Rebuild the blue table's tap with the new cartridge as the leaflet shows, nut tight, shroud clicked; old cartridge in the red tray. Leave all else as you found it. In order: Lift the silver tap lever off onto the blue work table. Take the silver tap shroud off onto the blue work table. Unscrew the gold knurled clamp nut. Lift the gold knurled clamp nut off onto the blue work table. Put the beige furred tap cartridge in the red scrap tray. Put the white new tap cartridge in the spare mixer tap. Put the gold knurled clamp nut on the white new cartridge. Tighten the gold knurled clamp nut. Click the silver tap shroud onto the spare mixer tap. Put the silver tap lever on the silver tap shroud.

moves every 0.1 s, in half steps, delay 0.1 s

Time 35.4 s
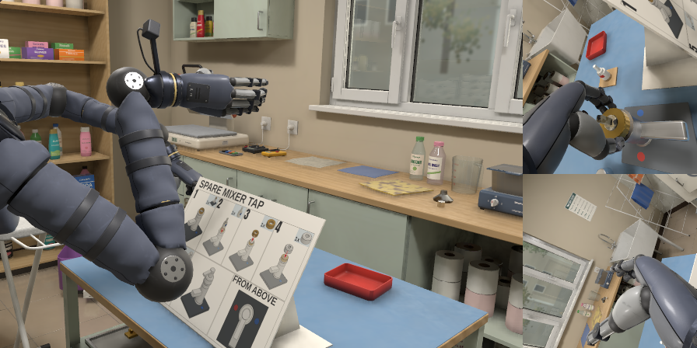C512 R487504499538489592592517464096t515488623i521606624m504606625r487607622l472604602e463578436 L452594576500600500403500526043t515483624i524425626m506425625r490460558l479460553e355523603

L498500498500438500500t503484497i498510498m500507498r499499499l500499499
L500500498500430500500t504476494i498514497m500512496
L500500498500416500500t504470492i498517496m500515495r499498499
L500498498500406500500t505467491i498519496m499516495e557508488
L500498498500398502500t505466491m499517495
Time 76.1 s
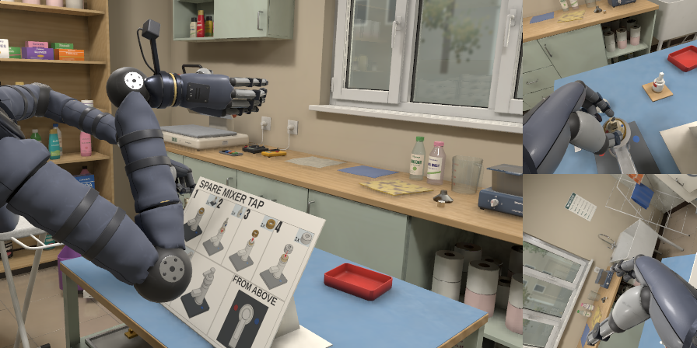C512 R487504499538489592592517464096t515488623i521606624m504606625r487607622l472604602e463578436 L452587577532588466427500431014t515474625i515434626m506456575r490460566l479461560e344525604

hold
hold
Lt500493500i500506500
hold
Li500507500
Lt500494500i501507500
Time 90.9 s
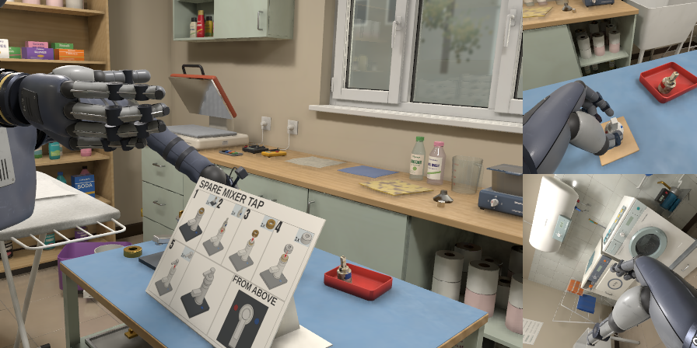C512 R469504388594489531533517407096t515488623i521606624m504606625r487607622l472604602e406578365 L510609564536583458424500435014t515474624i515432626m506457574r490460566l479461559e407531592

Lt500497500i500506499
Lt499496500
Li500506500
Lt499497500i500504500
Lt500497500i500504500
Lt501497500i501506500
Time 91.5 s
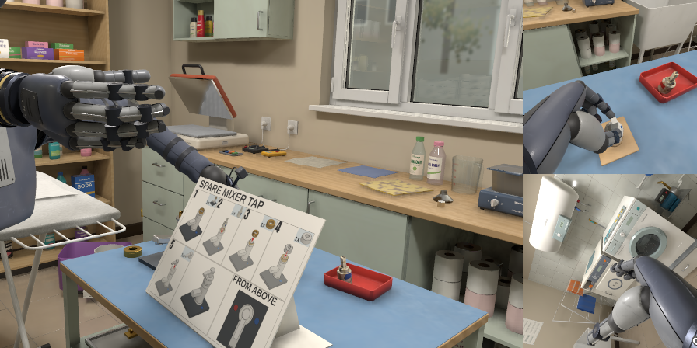C512 R469504388594489531533517407096t515488623i521606624m504606625r487607622l472604602e406578365 L510609564536583458424500435007t515470624i515438626m506457574r490460566l479461559e407531592

Lt501496500
Lt500496500i500505500
Li501506500
Lt500499500i500503499
Lt500495498i501507497m500500499r500499499l500500499
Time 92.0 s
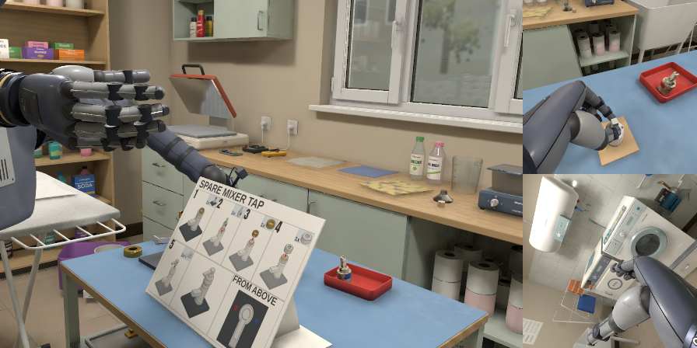C512 R469504388594489531533517407096t515488623i521606624m504606625r487607622l472604602e406578365 L510609564536583458424500435001t515466624i516443626m506457574r490460566l479461559e407531592

Lt501493498i501507497m501500497r500500497l500500497
L500496500t501491498i501508498
L500482498m500500497r500500497
L498466498500502500500i501508497m500500497r500500497l501499498
L499448496500504500500m500500497l501499498
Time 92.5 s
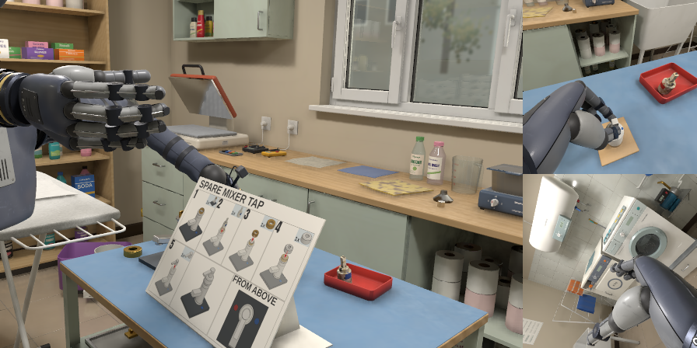C512 R469504388594489531533517407096t515488623i521606624m504606625r487607622l472604602e406578365 L510608564536583458424500435000t515465624i516445626m507457571r490460563l479461556e406531593

L501436494500506500500t501493498m500500497r500500497l501499498
L507426477500512500500m500500497l500500498
L511424460500516500500
L514424442500518500500m500499498r500499498l500499498
L517428431500518500500
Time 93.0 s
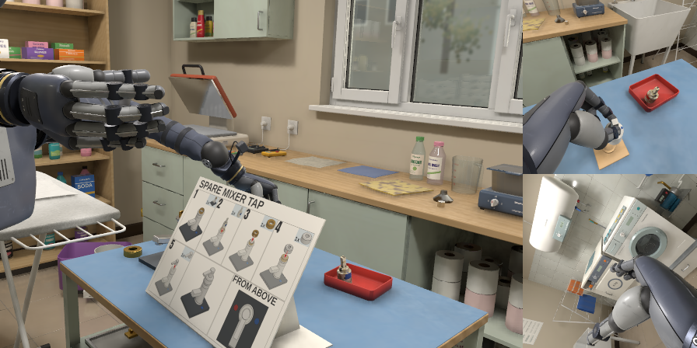C512 R469504388594489531533517407096t515488623i521606624m504606625r487607622l472604602e406578365 L511591559533583455419500441000t515466625i516445626m506457566r490460559l479460553e402528593

L518434425500518500500
L518438423500520500500m500500499r499498499
L519442421500520500500
L519444421500518500500
L518450423498518500500
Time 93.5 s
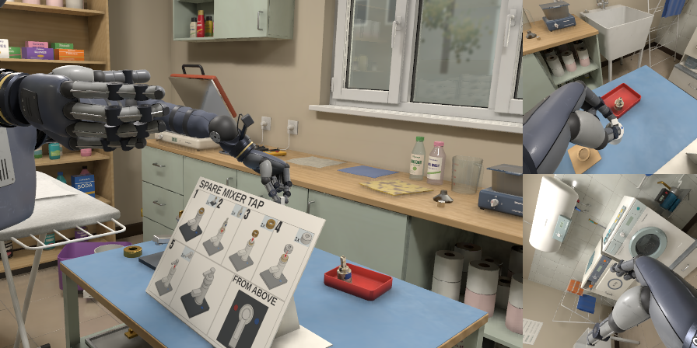C512 R469504388594489531533517407096t515488623i521606624m504606625r487607622l472604602e406578365 L515573539524583450410500457000t515466625i516445625m506456565r490458557l479459552e410527592

L516454427498516500500
L515460435500514500500
L514464442500512498500
L512472452500510498500
L509478462500508500500
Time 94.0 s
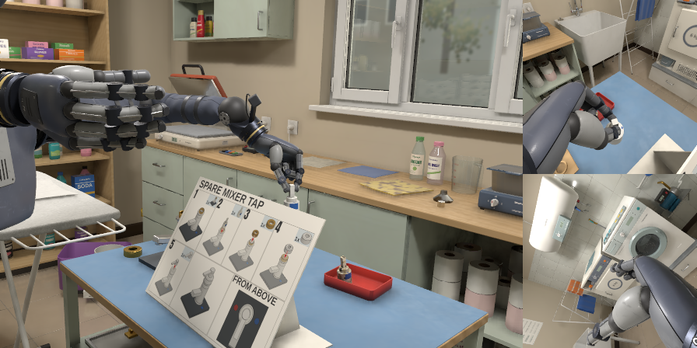C512 R469504388594489531533517407096t515488623i521606624m504606625r487607622l472604602e406578365 L519561520517583447405500470000t515466625i516445625m506456565r490458557l479459552e423526588

L505486479500506500500
L501494492
hold
hold
hold
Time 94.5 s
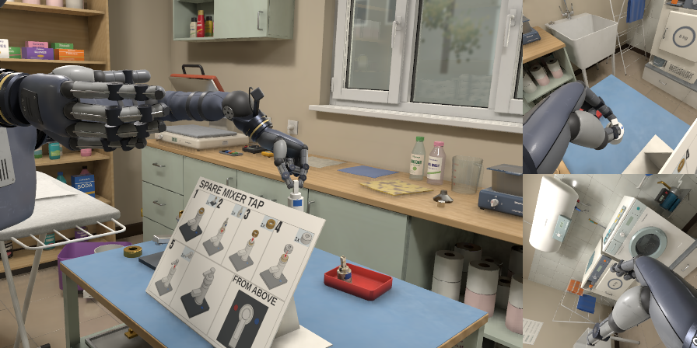C512 R469504388594489531533517407096t515488623i521606624m504606625r487607622l472604602e406578365 L520558515515583446403500474000t515466625i516445625m506456565r490458557l479459552e427525586

B500500506
B500500515
B500500527
R501500504 L499498504 B500500538
L499498506 B500500548
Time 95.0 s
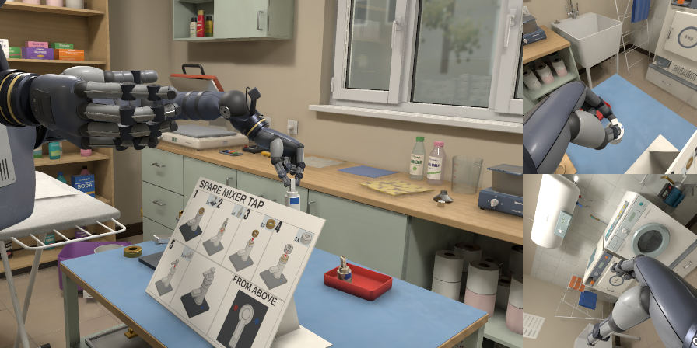C512 R472504393593489535536517408096t515488623i521606624m504606625r487607622l472604602e410578367 L518558521517583447405500470000t515466625i516445625m506456565r490458557l479459552e422525589

B500500556
R498498502 L498500502500498500500 B500500563
B500500570
B500500575
R500500502 B500500578
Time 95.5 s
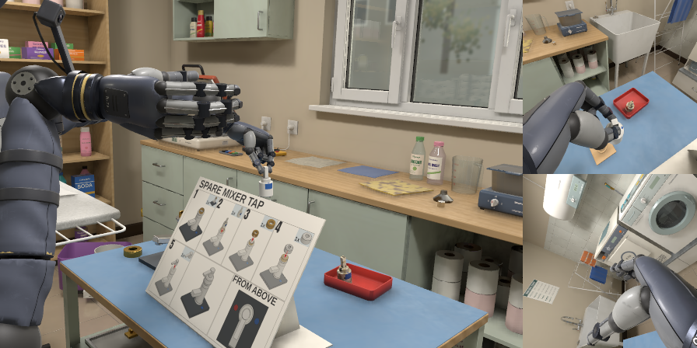C512 R484504420583489554555517418096t515488623i521606624m504606625r487607622l472604602e429578381 L502558555528583452414500449000t515466625i516445625m506456565r490458557l479459552e393526600

B500500579
L498498500 B500500579
B500500578
Lt502492497i501507498 B500500575
B500500571
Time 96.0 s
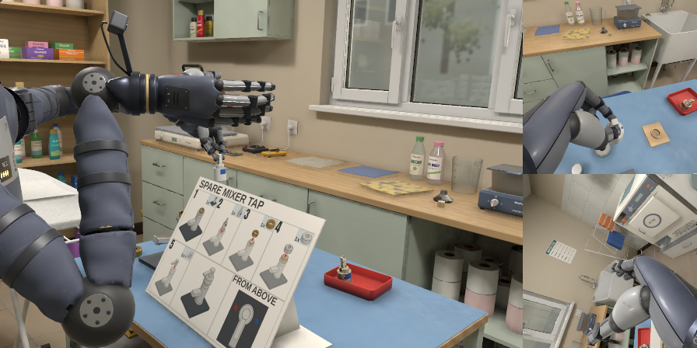C512 R492504459564489576577517438096t515488623i521606624m504606625r487607622l472604602e450579406 L469558594541583462432500426000t515466625i516445625m506456565r490458557l479459552e352526605

B500500564
L502500498 B500500557
R499500496 B500500548
B500500538
B500500528
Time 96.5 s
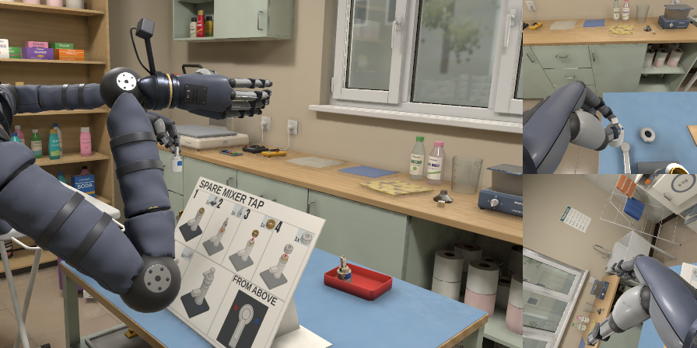C512 R489504490545489589589517457096t515488623i521606624m504606625r487607622l472604602e461579429 L436558616549583473451500413000t516465624i516444626m506456565r490458557l479459552e320526600

R501500496 L502498498 B500500517
L504498497
hold
L504500497
hold
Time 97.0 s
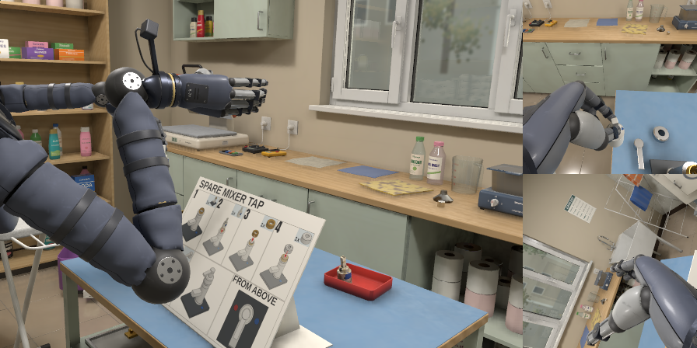C512 R487504497540489591591517462096t515488623i521606624m504606625r487607622l472604602e463579435 L427558620550583475456500410000t516465624i516444626m506456565r490458557l479459552e312525598

L498500500500502500500
hold
hold
hold
L511504480500504500500
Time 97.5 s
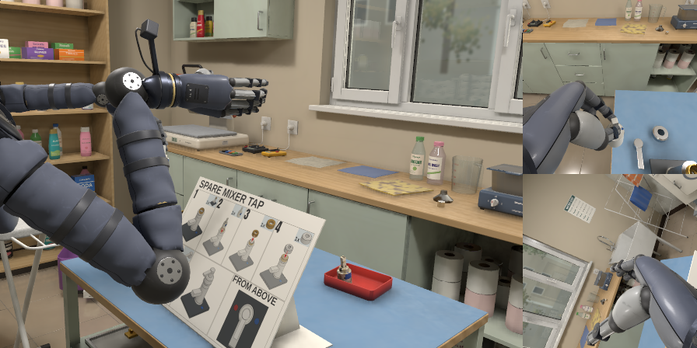C512 R487504497540489591591517462096t515488623i521606624m504606625r487607622l472604602e462579435 L428558620550583475455500411000t516465624i516444626m506456565r490458557l479459552e312525598

L523510459500508498500
L534516439502512498500
L541520430502516498500
L546524421502518498500
L547526417502518498500t500493498i501508497
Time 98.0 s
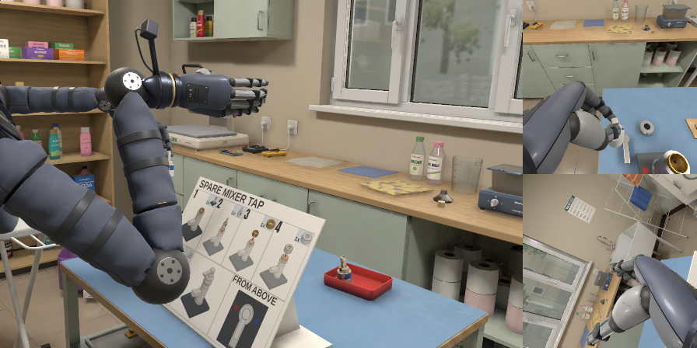C512 R487504497540489591591517462096t515488623i521606624m504606625r487607622l472604602e462579435 L434562608549582471448501415000t516465624i516444626m506456565r490458557l479459552e317526599

L547526417502516498500
L544526423502516498500
L541524430502516498500e548502512
L536524438502514498500e546500508
L529522449500512498500
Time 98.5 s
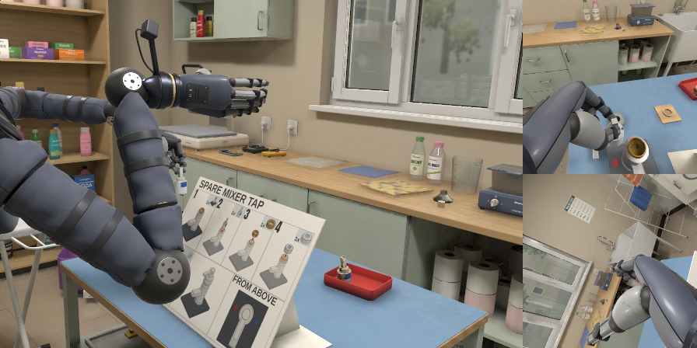C512 R488504497540489591591517462096t515488623i521606624m504606625r487607622l472604602e462579435 L446569587545582465435504424000t515465624i516445626m506456565r490458557l479459552e329527603

L521526459500508500500
L513524474500506498500
L506522487500504498500
L501514496
hold
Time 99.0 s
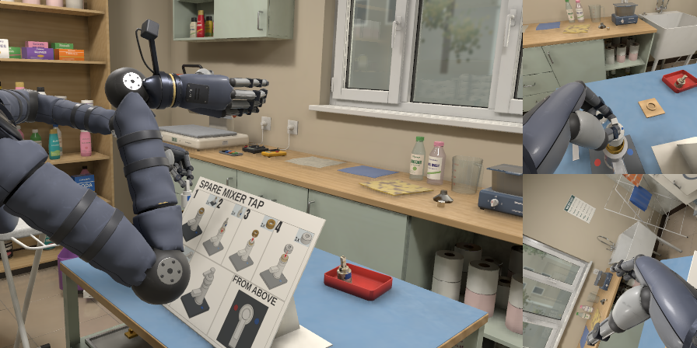C512 R488504497540489591591517462096t515488623i521606624m504606625r487607622l472604602e462579435 L452575578544582462429505429000t515465624i516445626m506456565r490458557l479459552e337529604

hold
L500500500
hold
L500504500500498502500
L500508500499498504500
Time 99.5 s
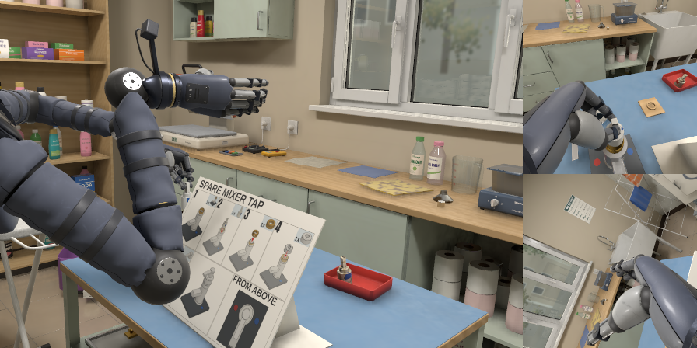C512 R488504497540489591591517462096t515488623i521606624m504606625r487607622l472604602e462579434 L452576577544582462429505429000t515465624i516445626m506456565r490458557l479459552e337530604

L500512502499498504500
L500512502498496502500
L500510500
L500510500
L500510500
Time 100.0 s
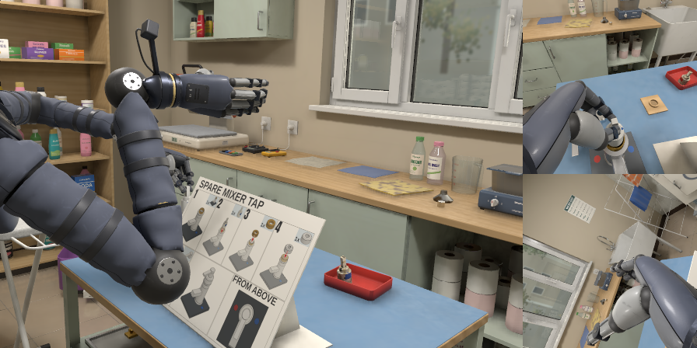C512 R488504497540489591591517462096t515488623i521606624m504606625r487607622l472604602e462579434 L452579578543582462431502427000t515465624i516445626m506456565r490458557l479459552e338530604

L500510500
L500510500
L500512500
L500512500
L500510500
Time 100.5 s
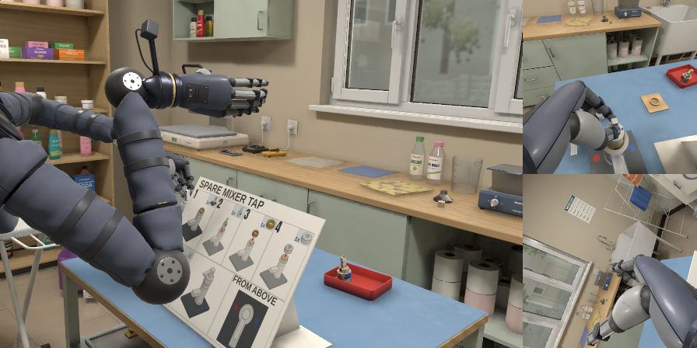C512 R488504497540489591591517462096t515488623i521606624m504606625r487607622l472604602e462579434 L452582578543582462431502427000t515465624i516445626m506456565r490458557l479459552e338532604

L500510500
L500512500
L500512500
L500510500
L500510498
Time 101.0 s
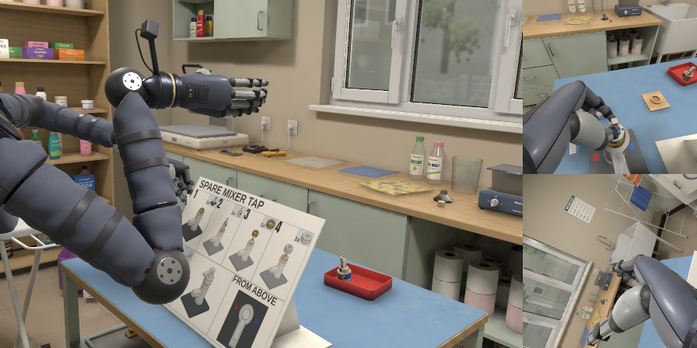C512 R487504497540489591591517462096t515488623i521606624m504606625r487607622l472604602e462579434 L452585578543582462431502427000t515465624i516445626m506456565r490458557l479459552e339533604

L500510498
L500512500
L500510500
L500508500500500502500
hold
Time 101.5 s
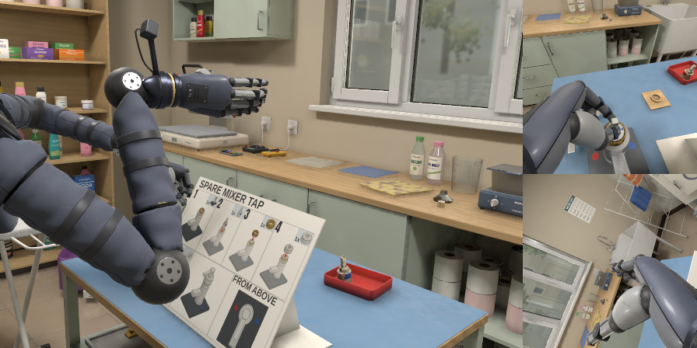C512 R487504497540489591591517462096t515488623i521606624m504606625r487607622l472604602e462579434 L452587578543582462431503427000t515465624i516445625m506456565r490458557l479459552e339534603

hold
L500500502500500500500
hold
hold
hold
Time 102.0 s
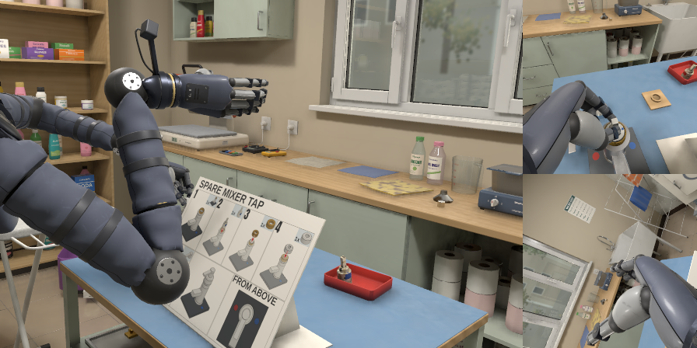C512 R487504497540489591591517462096t515488623i521606624m504606625r487607622l472604602e462579434 L452587578543582462431503428000t515466624i516445625m506456565r490458557l479459552e339534603

hold
hold
L500502500
hold
hold
hold
L500502500500502500500
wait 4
L502504500
L502506500
L500508502
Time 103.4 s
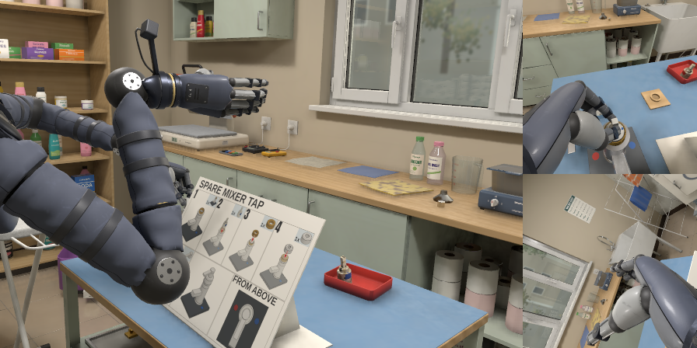C512 R487504497540489591591517462096t515488623i521606624m504606625r487607622l472604602e462579434 L452587578542582462430503428000t515466624i516445625m506456565r490458557l479459552e339534603

hold
L500508500500500502500
hold
hold
L500500502500500500500
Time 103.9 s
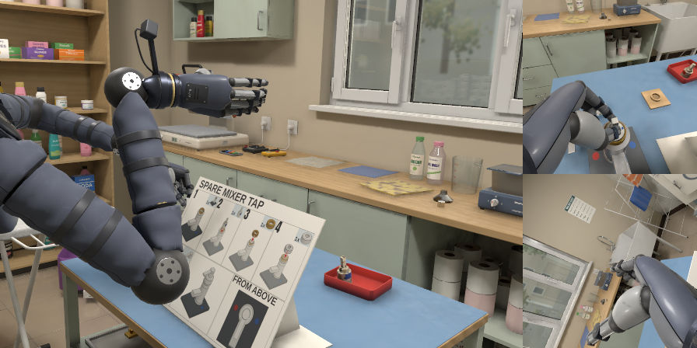C512 R487504497540489591591517462096t515488623i521606624m504606625r487607622l472604602e462579434 L452588578542582462430503428000t516466624i516445625m506456565r490458557l479459552e339534603

hold
hold
hold
L500500500
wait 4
L500500500
hold
hold
hold
L500502500t500496499i501504499
L500504500t500499500i500501500
L502506500t500501500i500499500
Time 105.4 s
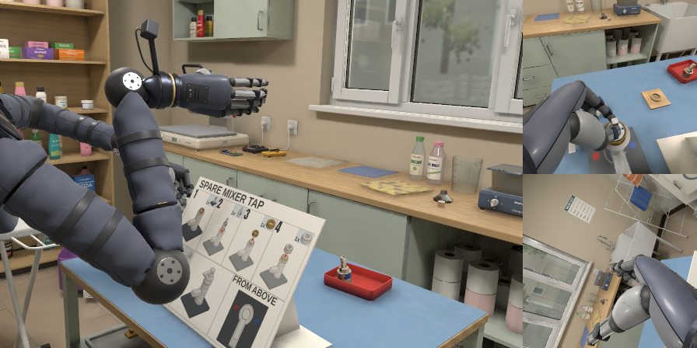C512 R487504497540489591591517462096t515488623i521606624m504606625r487607622l472604602e462579434 L452587578542582462430503428000t515466624i516445625m506456565r490458557l479459552e339534603

Lt500503500i500497500
Lt500504500i500496500
L500502500t500506500i499491500m500500502r500501502l500501501
Lm500502504r500501504l500500503
Lt500501500m500503505l500501504
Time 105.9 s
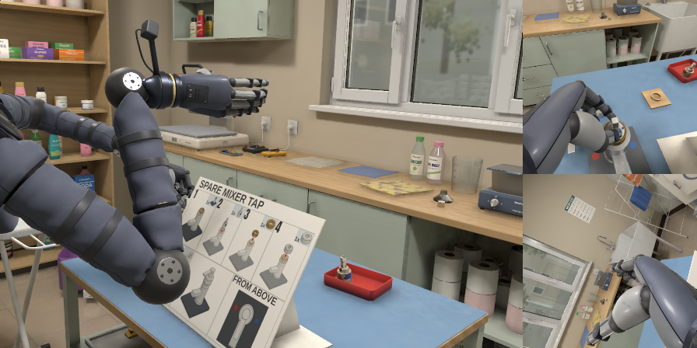C512 R488504497540489591591517462096t515488623i521606624m504606625r487607622l472604602e462579434 L452588578542582462430502428007t515470624i516440626m506456565r490458557l479459552e339534603

Lm500502504l500501502
Lm500500502r500500502l501502503
Lm500500502r500500502l501502503
Lm500500502
Lm500500502r500500502l500500502
L500498500r500500502
L498492500m500499501r500500502
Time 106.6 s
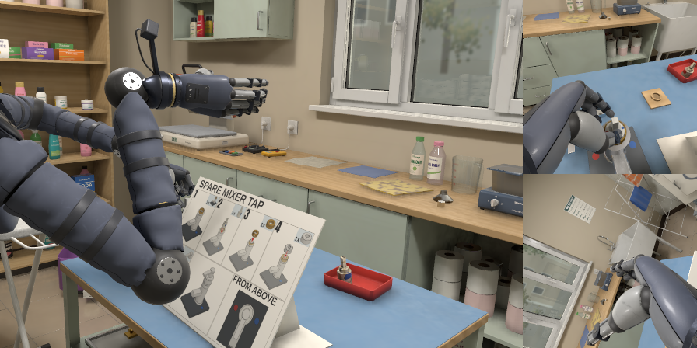C512 R487504497540489591591517462096t515488623i521606624m504606625r487607622l472604602e462579434 L452588578542582462430503428010t516471624i515435626m507458572r490459563l479462558e339534603

L496480503m500499501l500500501
L493468507r500501501
L489458510m500499501
L489458508m500499501r500501501
L491462507
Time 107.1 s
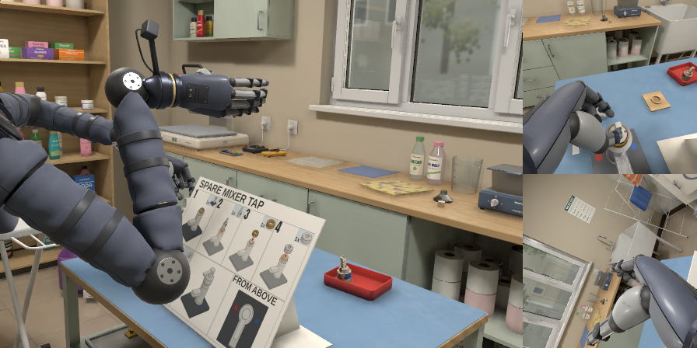C512 R488504497540489591591517462096t515488623i521606624m504606625r487607622l472604602e462579434 L450582579542582462431503428010t516471624i515435626m507457573r490460566l478461560e336532603

L495472505
L498486502
hold
hold
Lt499501500i500498500m499500501
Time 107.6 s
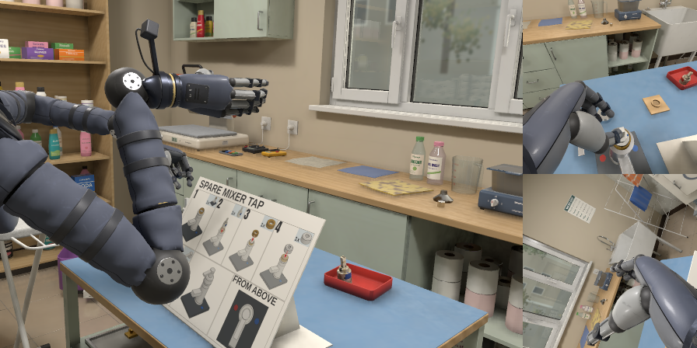C512 R488504497540489591591517462096t515488623i521606624m504606625r487607622l472604602e462579434 L449576580542582462430503428011t516471624i515435626m507457574r490460566l478461560e334530603

Lt499509502i500489502m499499510
Lt499523502i502476502m498491530
Lt500534500i506468500m498464547
Lt501532497i506472497m499442540
Li507482496m501454522
Lm502471503
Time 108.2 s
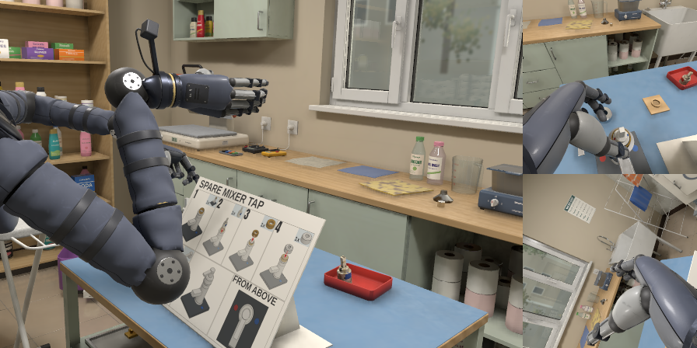C512 R487504497540489591591517462096t515488623i521606624m504606625r487607622l472604602e462579434 L449576580542582462430503428073t515503626i520402627m504427621r490460566l478461560e334530603

Li502496499m502487500
hold
hold
hold
L486512502503496506500t500488501i500508501m500507499
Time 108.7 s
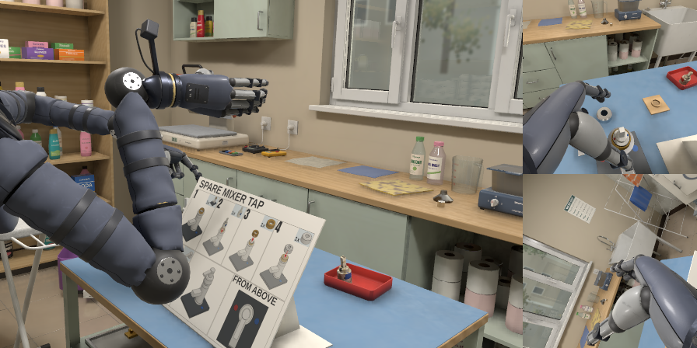C512 R487504497540489591591517462096t515488623i521606624m504606625r487607622l472604602e462579434 L449576580542582462430503428096t515512623i524395624m506394626r490460566l478461560e334530603

L474526502506490511500t500483501i500511501m500511499
L462538501508486517500i500513501m500511500
L454546502511484521500t499495500i500511500m500512500
L450552505513482522500t499497500i500504500m500505500
L448556503513480524500i500503500m500505500
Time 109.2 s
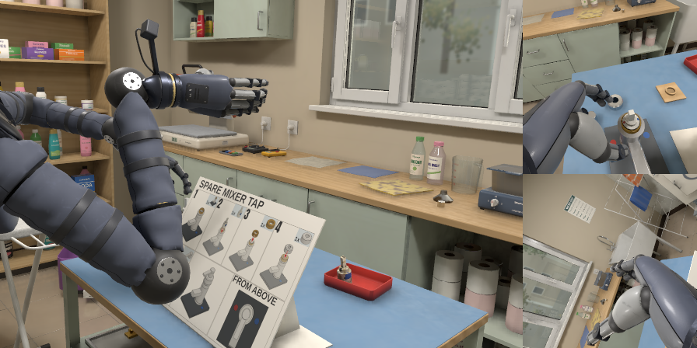C512 R487504497540489591591517462096t515488623i521606624m504606625r487607622l472604602e462579434 L441584581535589471437499422073t515496624i524409626m506407625r490460566l478461560e333531603

L448558503513480524500t500495500i500499500m499500500e514508500
L448558503513480524500t501492500i500502500m500502500r500499498l501499498e516506502
L450556503513480524500t500498500i500499500m500501500r500499500l501500500
L452554503513480522500t500502500i500502500m500502500
L456548502511484521500r500500501l500500501
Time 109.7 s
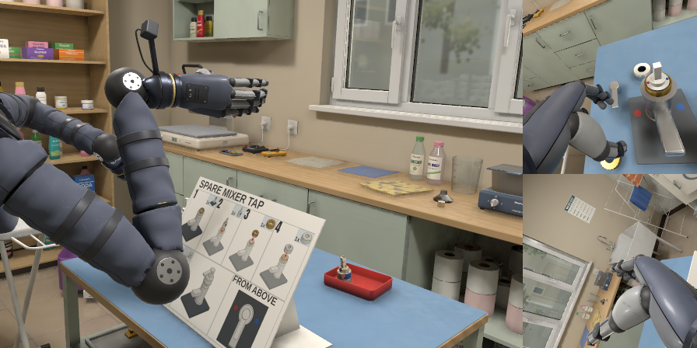C512 R487504497540489591591517462096t515488623i521606624m504606625r487607622l472604602e462579434 L427600583519597487454497411063t515489624i524411626m506411625r490459565l479461559e336534603

L460542502511486519500m500501500
L466536503510486517500
L472532502508488515500
L478526503506492511500
L482520500503494508500
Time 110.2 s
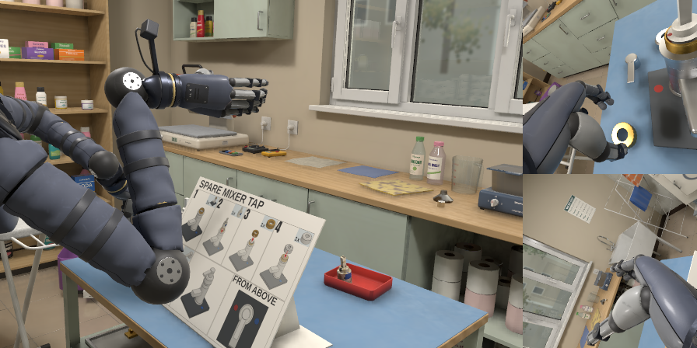C512 R487504497540489591591517462096t515488623i521606624m504606625r487607622l472604602e462579434 L416611584504600498467499406066t515493624i524413626m506412625r490459566l479461560e341538603

L490510501503496504500
hold
L500500500
hold
L500502498
L498518498
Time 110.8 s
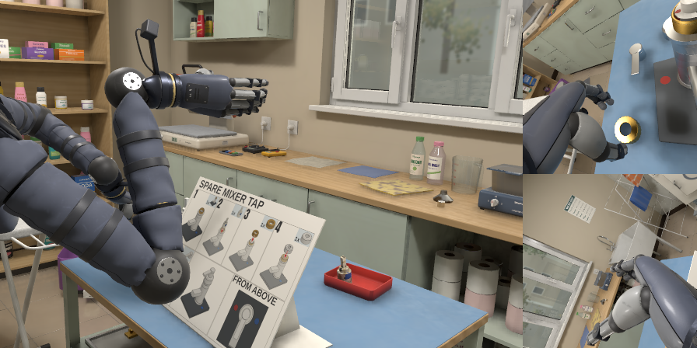C512 R488504497540489591591517462096t515488623i521606624m504606625r487607622l472604602e462579434 L413614584500600500469500405066t515493624i524413626m506412625r490459566l479461560e342539603

L497536496e512510498
L497544496e516512498
L500542498
L500536500
L500528500
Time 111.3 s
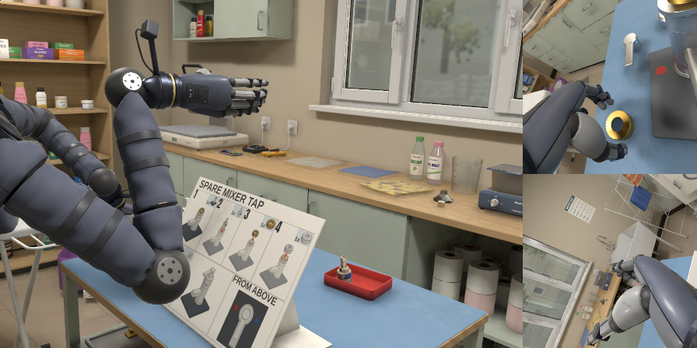C512 R488504497540489591591517462096t515488623i521606624m504606625r487607622l472604602e463579435 L413622584500600500469500405066t515493624i524413626m506412625r490459566l479461560e345542602

L500516500
hold
hold
hold
Lt500491500i500507500m500508500
Lt500488500i500511500m500512500
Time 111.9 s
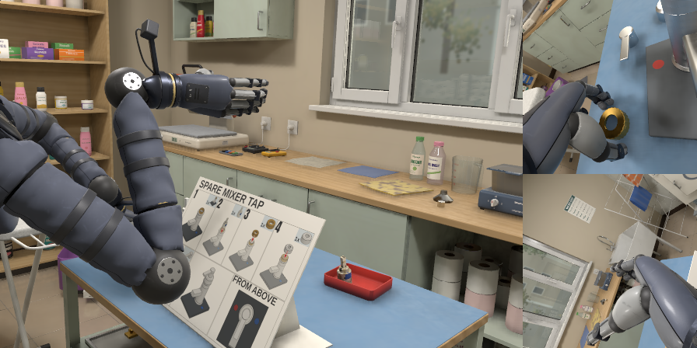C512 R487504497540489591591517462096t515488623i521606624m504606625r487607622l472604602e463579435 L413626584500600500469500405066t515493624i524413626m506413625r490459566l479461560e345544602

Lt500488500i500511500m500512500
Lt500497500i500501500m500502500
Lt501483497i499507499m500507498r500500498l500500498
Lt503466491i499515497m500515495r500500497
Lt504458485i498521495m500521493l501500497
Lt504461486r500500497
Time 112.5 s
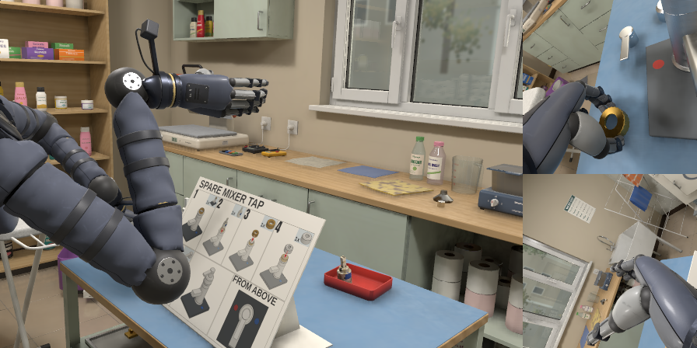C512 R487504497540489591591517462096t515488623i521606624m504606625r487607622l472604602e463579435 L413626584500600500469500405044t515481624i524422626m506423625r490459564l479461558e345544602

L500486500i498522495m499522493r500500497l501499497
L502464500500496502500t503466489i498520496m499520494
L510440497500484500500t502471492i498517497m500517496r500500497l500500498
L522422495500468500500t501476494i498513498m500513497l500500498
L535412493500454500500t501482496i499510499m500510498r500499497l500500498e561478500
